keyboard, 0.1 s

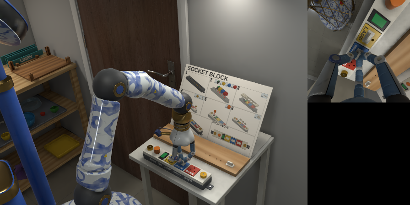R 27 867 977, -5 100 -4, 67 6 74, 3, tips 0 -12 146, 6 5 145, -7 5 145. Base. Camera 934, -5 52 85, 100 10 0

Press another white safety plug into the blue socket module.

> x3
